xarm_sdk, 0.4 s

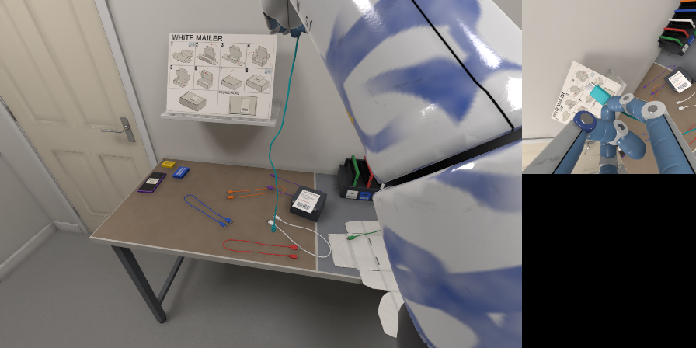R 494 177 691, 90 -9 -42, -42 5 -91, 12, tips 0 28 99, 5 4 143, -7 3 144. Base. Camera 25 164 721, 79 14 -59, 17 -99 0
arm.set_servo_cartesian([493.9, 176.5, 691.5, -114.7, 0.3, -95.6])
arm.set_gripper_position(72)
arm.move_thumb(0.0, 27.7, 98.7)
arm.move_index(5.4, 3.7, 143.5)
arm.move_middle(-7.3, 3.0, 143.9)
base.move(0.0, 0.0, 0.0)

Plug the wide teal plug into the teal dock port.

arm.set_servo_cartesian([494.7, 178.6, 690.9, -114.8, 0.2, -95.6])
arm.set_gripper_position(0)
arm.move_thumb(0.0, 27.8, 98.6)
arm.move_index(-0.3, 2.0, 140.2)
arm.move_middle(-3.0, 3.5, 142.1)
base.move(-6.4, -11.1, -0.1)
